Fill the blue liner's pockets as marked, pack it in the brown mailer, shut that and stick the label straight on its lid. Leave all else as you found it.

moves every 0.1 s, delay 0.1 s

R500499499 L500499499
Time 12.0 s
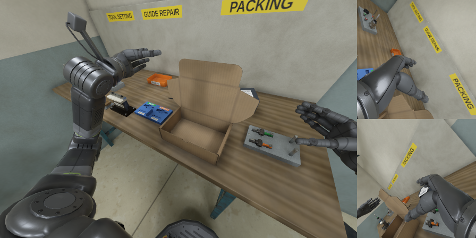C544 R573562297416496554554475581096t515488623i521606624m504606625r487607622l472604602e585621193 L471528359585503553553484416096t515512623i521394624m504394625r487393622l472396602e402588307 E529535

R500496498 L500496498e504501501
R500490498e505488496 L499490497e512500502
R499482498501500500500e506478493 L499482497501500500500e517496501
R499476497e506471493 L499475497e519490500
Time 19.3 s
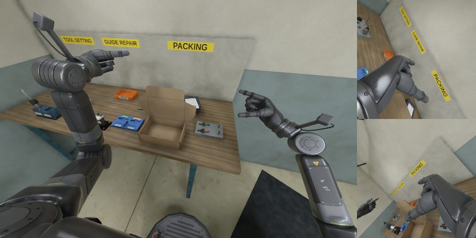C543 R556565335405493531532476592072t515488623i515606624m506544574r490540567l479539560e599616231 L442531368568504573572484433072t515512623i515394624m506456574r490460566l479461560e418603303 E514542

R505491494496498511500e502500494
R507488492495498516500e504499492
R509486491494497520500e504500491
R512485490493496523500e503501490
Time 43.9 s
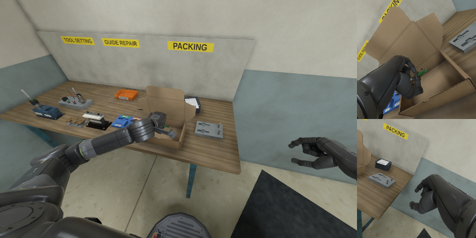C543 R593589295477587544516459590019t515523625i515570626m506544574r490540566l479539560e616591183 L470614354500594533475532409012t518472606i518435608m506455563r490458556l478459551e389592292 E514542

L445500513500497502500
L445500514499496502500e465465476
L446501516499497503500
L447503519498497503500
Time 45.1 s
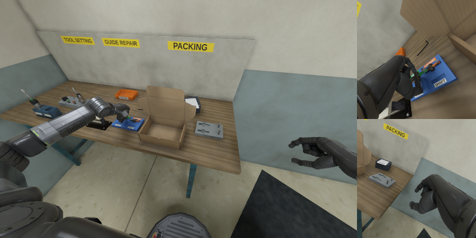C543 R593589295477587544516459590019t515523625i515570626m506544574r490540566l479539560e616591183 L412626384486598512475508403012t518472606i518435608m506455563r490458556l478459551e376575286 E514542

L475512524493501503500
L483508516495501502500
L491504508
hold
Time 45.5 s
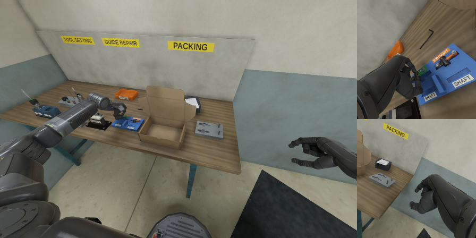C543 R593589295477587544516459590019t515523625i515570626m506544574r490540566l479539560e616591183 L404630391484599504474500403012t518472606i518435608m506455563r490458556l478459551e381578292 E514542

hold
hold
hold
hold
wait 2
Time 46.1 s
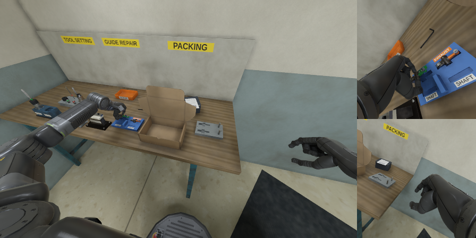C543 R593589295477587544516459590019t515523625i515570626m506544574r490540566l479539560e616591183 L404630391483599504474500403012t518472606i518435608m506455563r490458556l478459551e381578292 E514542

L501499500
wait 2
L500503500501501499500
L499507500503501497500
L499510500503501496500
L499509501503501497500
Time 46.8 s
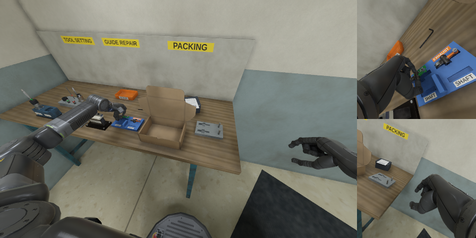C543 R593589295477587544516459590019t515523625i515570626m506544574r490540566l479539560e616591183 L404633391487599507473503404012t518472606i518435608m506455563r490458556l478459551e381579291 E514542

L500509501
L500507500
L501504500
hold
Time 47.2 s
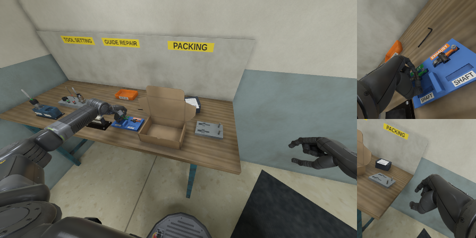C543 R593589295477587544516459590019t515523625i515570626m506544574r490540566l479539560e616591183 L404636392488599509472505404012t518472606i518435608m506455563r490458556l478459551e381580290 E514542

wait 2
Lt500496499i500505498
Lt501500500i500501500
Lt500501500i500499500
Lt499502500i500498500
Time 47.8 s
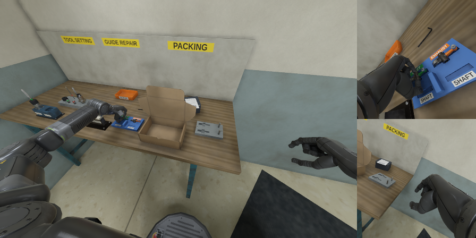C543 R593589295477587544516459590019t515523625i515570626m506544574r490540566l479539560e616591183 L404636392488599509472505404013t518472607i517433608m506455563r490458556l478459551e381580290 E514542

Lt499503499i500498499
Lt499503500i500498500
Li500498500
Lm500501505r500500503l500501501
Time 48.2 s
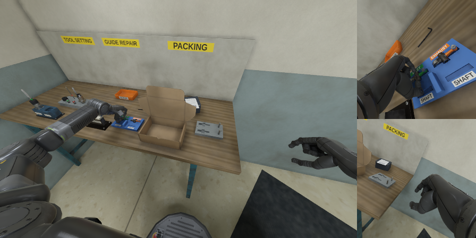C543 R593589295477587544516459590019t515523625i515570626m506544574r490540566l479539560e616591183 L404636392488599509472505404017t517475606i517431608m506455563r490458556l478459551e381580290 E514542

Lm500502507r500501504l501502505
Lm500501509r500502507l500501504
L500495500m500500506l500501503
L500489500m500499504r500501505l500500502
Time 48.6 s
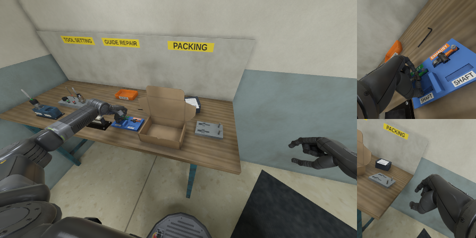C543 R593589295477587544516459590019t515523625i515570626m506544574r490540566l479539560e616591183 L404636392488599509472505404017t517476606i517430608m506457571r490460562l478460555e381580290 E514542

L500482500r500500502
L500479499r500500502l501500502
L500478500m500500501
L501482500l501500502e497491501
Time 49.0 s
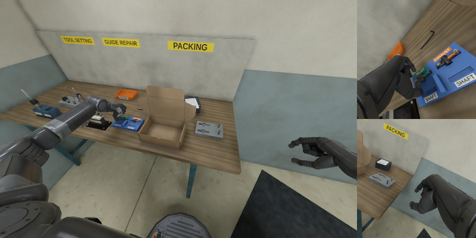C543 R593589295477587544516459590019t515523625i515570626m506544574r490540566l479539560e616591183 L404628391488599509472505404018t517476606i517430608m506456574r490460565l478461557e379577290 E514542

L501489500
L500495500
Ll500500501
hold
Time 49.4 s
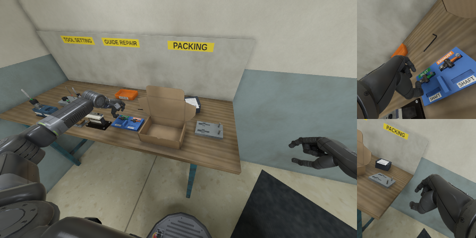C543 R593589295477587544516459590019t515523625i515570626m506544574r490540566l479539560e616591183 L404624391488599509472505404018t517476606i517430608m506456574r490460566l479461559e379575290 E514542

hold
Lt500501501i499499502
Lt501506509i498492510
Lt502518516i497478516
L501499500t499529515i499472513
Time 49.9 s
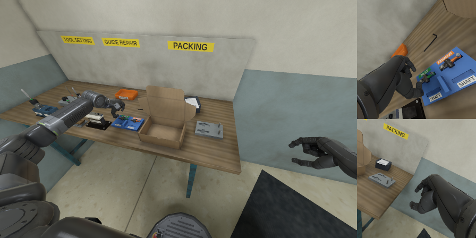C543 R593589295477587544516459590019t515523625i515570626m506544574r490540566l479539560e616591183 L404624391488599509472505404030t518483616i515420619m506456574r490460566l478461559e379575290 E514542

Lt500528507i500478505
Lt499519501
Lt498508499i500494499
hold
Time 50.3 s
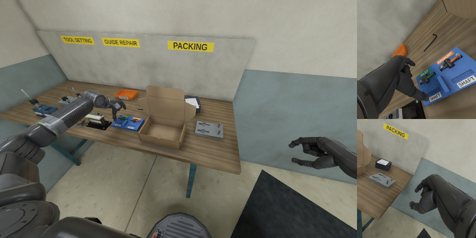C543 R593589295477587544516459590019t515523625i515570626m506544574r490540566l479539560e616591183 L404624391488599509472505404071t516512623i515396624m506456574r490460566l478461559e379575290 E514542

hold
hold
L508495493501499500500t499491501i500509501
L517490484503499501500t499486501i500511501
L527485474504498502500t500485501i500511501
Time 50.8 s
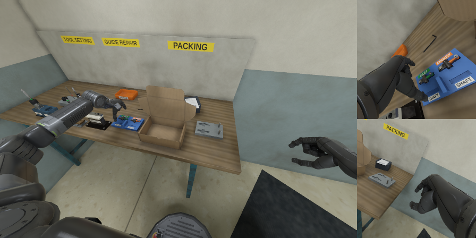C543 R593589295477587544516459590019t515523625i515570626m506544574r490540566l479539560e616591183 L407623388487599511473507404059t515504624i515403625m506456574r490460566l478461559e377574288 E514542

L533482467505498503500t500487500i500511500
L537480463505497503500t500487500i500514500
L539480463505497503500t500486500i500513500
L541480463505497503500t500487500i500513500
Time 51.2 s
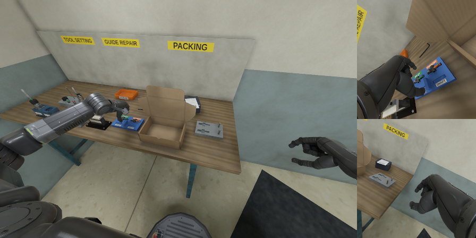C543 R593589295477587544516459590019t515523625i515570626m506544574r490540566l479539560e616591183 L421615374483597518476514404035t515487624i515418625m506456574r490460566l478461559e372571282 E514542

L542481464505498502500t500490500i500512500
L544483468504498499500t500492500i500512500
L547486472502498496500t500492500i500510500
L550489476500498493500t500497500i500505500
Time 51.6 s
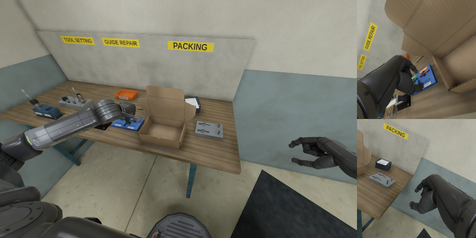C543 R593589295477587544516459590019t515523625i515570626m506544574r490540566l479539560e616591183 L441607359484596524480520404014t515474624i515434625m506456574r490460566l478461559e374574285 E514542

L552492480499499491500t500497500i500503500e522519523
L553495485498500488500i500502500
L553497488497500487500t501493498i501507498m500500498r500500499l501500499
L553498488497500486500t500499500i500501500m499500500r500499500l501500500
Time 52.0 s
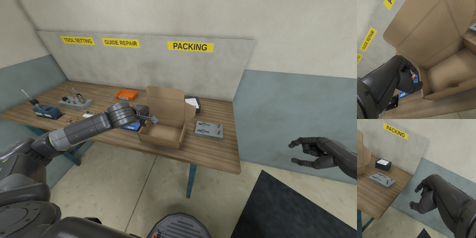C543 R593589295477587544516459590019t515523625i515570626m506544574r490540566l479539560e616591183 L461606352498598521484521403010t515472624i515437625m506456574r490460566l479461559e385583294 E514542

L553498488497500486500t501495499i501505499m500500499r500500499l500500499
L553498488497501485500t500501501i500497501m500500501r500500501l500500501
L553498488497501485500e535519516
L553499489497500485500e537519514
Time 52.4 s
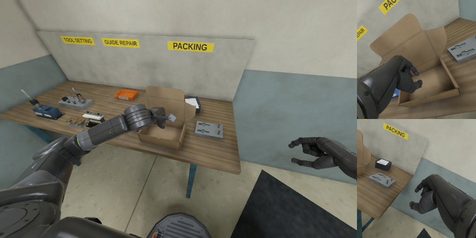C543 R593589295477587544516459590019t515523625i515570626m506544574r490540566l479539560e616591183 L487605345521596516488519402009t515470624i516437625m506456574r490460566l479461560e399592301 E514542

L553501490498499486500i499499500e539520512
L553504491497499485500e539521507
L553508492496499485500
L552512495496498485500
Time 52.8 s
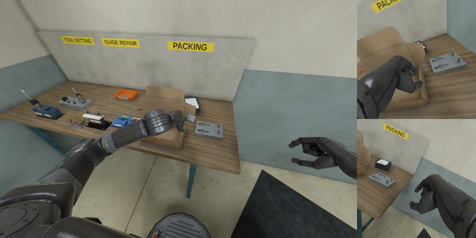C543 R593589295477587544516459590019t515523625i515570626m506544574r490540566l479539560e615591183 L507606341538592512493516402009t515471625i515436625m506456574r490460566l479461560e416601304 E514542

L551516497496497485500
L551518499496497484500
L549520501496497485500e534520490
L546521508496496485500e531516490
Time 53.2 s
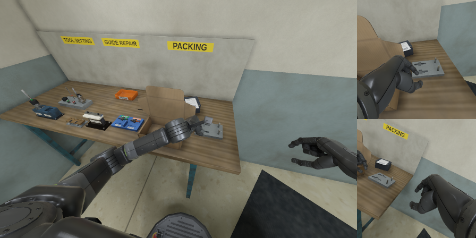C543 R593589295477587544517459590019t515523625i515570626m506544574r490540566l479539560e615591183 L530613340556582508500510401009t515471625i515436625m506456574r490460566l479461560e431610301 E514542

L541521517496496486500
L533521525495496488500
L525519530496496489500
L517515528497497491500
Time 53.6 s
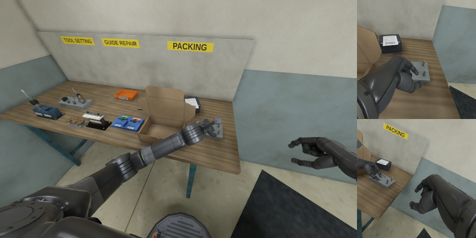C543 R593589295477587544517459590019t515523625i515570626m506544574r490540566l479539560e615591183 L546622348569572506506502400009t515471625i515436625m506456574r490460566l479461560e442614297 E514542

L510510521498498495500
L503504512499499497500
L500500505
hold
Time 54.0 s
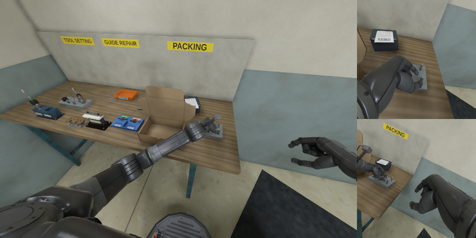C543 R593589295477587544516459590019t515523625i515570626m506544574r490540566l479539560e615591183 L549624354573568506508500400009t515471625i515436625m506456574r490460566l479461560e445614297 E514542

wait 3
L498499500
L497499500
hold
hold
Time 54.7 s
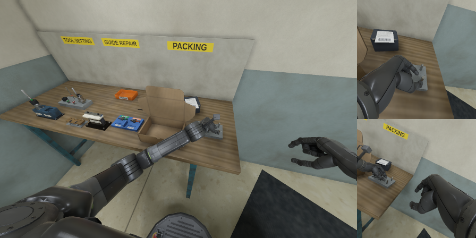C543 R593589295477587544516459590019t515523625i515570626m506544574r490540566l479539560e615591183 L549624354573568506508500400009t515471625i515436625m506456574r490460566l479461560e445614297 E514542

hold
L504504501
L508508501e508499501
L510510501
L509508501
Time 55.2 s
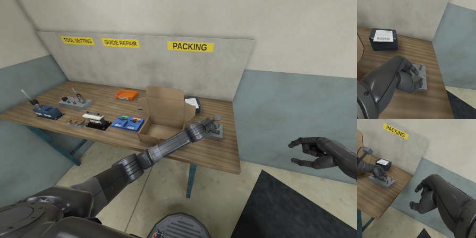C543 R593589295477587544517459590019t515523625i515570626m506544574r490540566l479539560e615591183 L551627354573568506508500400009t515471625i515436625m506456574r490460566l479461560e447614297 E514542

L506505500
hold
hold
hold
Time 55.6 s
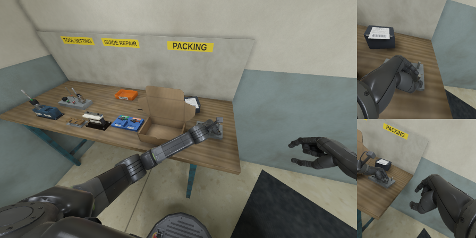C543 R593589295477587544517459590019t515523625i515570626m506544574r490540566l479539560e615591183 L553628354573568506508500400009t515471625i515436625m506456574r490460566l479461560e449615297 E514542

Lt500494500i501504500
hold
Lt500494500
Lt500495500i500504500
Lt500495500
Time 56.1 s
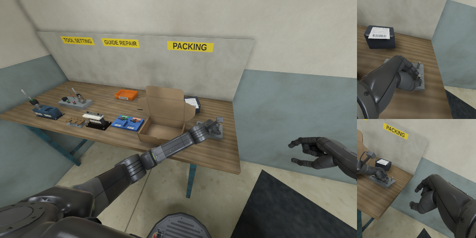C543 R593589295477587544516459590019t515523625i515570626m506544574r490540566l479539560e615591183 L553628354573568506508500400002t515465625i516440625m506456574r490460566l479461560e449615297 E514542

Lt500499499i500504500
Lt500496498i500503499r500500499
Lt500492497i501507497m500500498r500500498l500500498
Lt501487496i502510496m500500497r500500497l501500497
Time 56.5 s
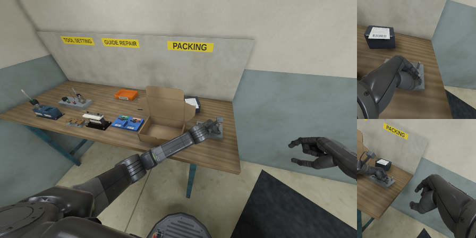C543 R593589295477587544516459590019t515523625i515570626m506544574r490540566l479539560e615591183 L553628354573568506508500400000t515464624i516442626m506456574r490460566l479461560e449615297 E514542

Lm500500497r500500497
L499495500m500500497r500500497l501499497
L499486500m500500497r500500497
L495479496501500501500m500500497r500500497l500500498
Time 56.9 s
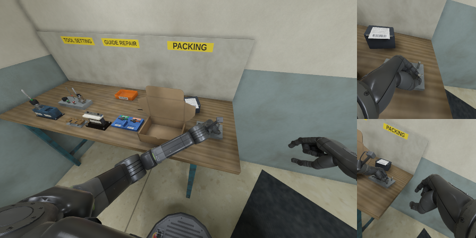C543 R593589295477587544517459590019t515523625i515570626m506544574r490540566l479539560e615591183 L553627354573568506508500400000t515462624i516442625m506456570r490460562l479460556e449614297 E514542

L489479488502501503500m500500497r500500497l500500498
L479482478502502506500e482499503
L469483470503503508500m500500497r500499497l500499498e473499502
L461483469504504511500e468497502
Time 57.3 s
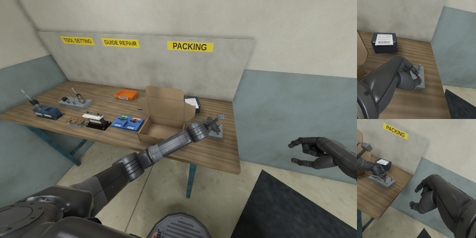C543 R592589295477587544517459590019t515523625i515570626m506544574r490540566l479539560e615591183 L547619348569572507506503400000t515462624i516442625m507456567r490460559l479460554e442613298 E514542

L455483476505504513500m500500497l500499498e467492505
L452481486505504514500e465487509
L449480495504504514500m500499498r500499499e465482511
L448481501504504515500e464478511
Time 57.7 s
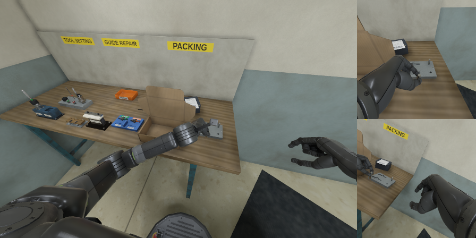C543 R593589295477587544516459590019t515523625i515570626m506544574r490540566l479539560e615591183 L528612340556583510500512401000t515462624i516442625m507456564r490459557l478459552e428609301 E514542

L448482503504503515500e464476509
L448484504503503515500r500499499
L447487506503502515500
L447491508503502515500
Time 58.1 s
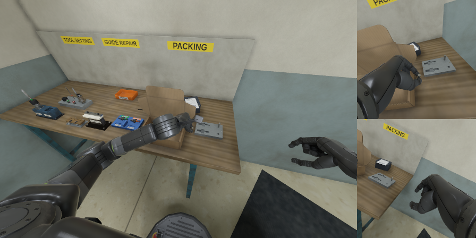C543 R593589295477587544516459590019t515523625i515570626m506544574r490540566l479539560e615591183 L506606341538592513493517402000t515462624i516442625m507455563r490458556l478458551e412599304 E514542

L447495510503501514500
L446498512503500514500
L447501512502500514500e462477487
L448502512502500514500e464476486
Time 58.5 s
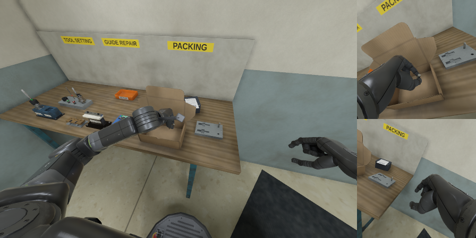C543 R593589295477587544516459590019t515523625i515570626m506544574r490540566l479539560e615591183 L483605346518597517488520403000t515462624i516442625m507455563r490458556l478458551e397591300 E514542

L448501512502500514500e466477483
L448501512503500514500e468478481
L448501513503500514500e470477480
L449504513502500514500
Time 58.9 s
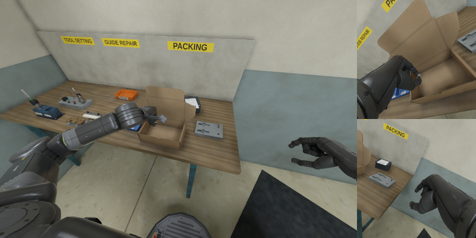C543 R593589295477587544516459590019t515523625i515570626m506544574r490540566l479539560e616591183 L461605352499598521484521404000t515462624i516442625m507455563r490458556l478458551e383581293 E514542

L449504515501500514500
L451507516501500513500
L453510518500500513500
L456514521498501513500t502490497r499499500
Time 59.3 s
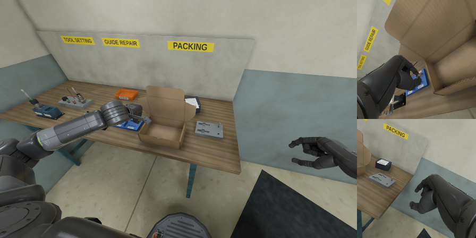C543 R593589295477587544516459590019t515523625i515570626m506544574r490540566l479539560e616591183 L440608359480595523480519404000t515462624i516442625m507455563r490458556l478458551e375574285 E514542

L459517523497501512500
L461520524496501511500
L462522525496501511500
L464522526495501510500
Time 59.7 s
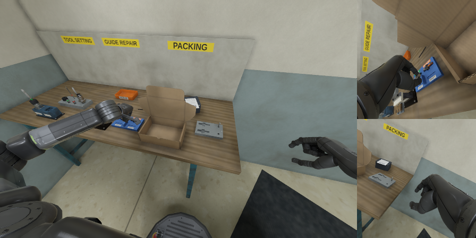C543 R593589295477587544516459590019t515523625i515570626m506544574r490540566l479539560e616591183 L422615368464591519476511404000t516462624i516442625m507455563r490457556l478458551e374573284 E514542

L466521525495501510500
L472518521496500509500
L480513515498500507500
L488507509499500504500
